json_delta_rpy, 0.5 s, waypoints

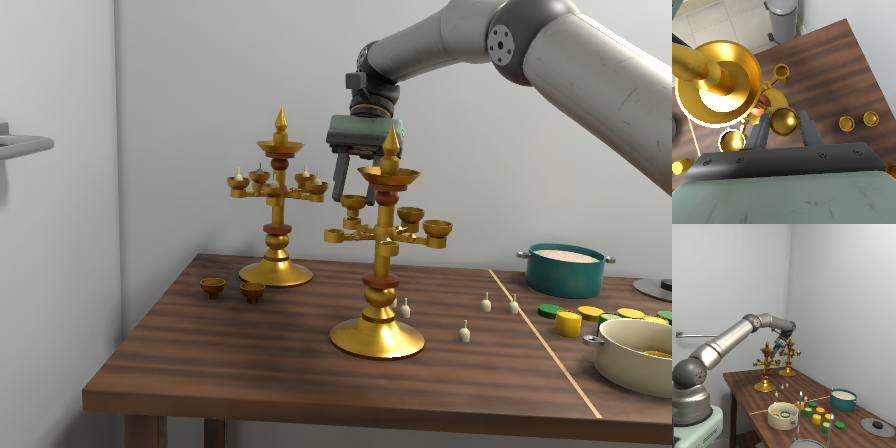R 655 -98 206, -25 44 -87, 87 49 0, 41. Base. Camera -4 566 376, 71 -67 -23, -68 -73 5

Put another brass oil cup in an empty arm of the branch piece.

{"arm": {"position": {"x": 0.1, "y": 0.0, "z": -13.3}, "grip": 0.28}}
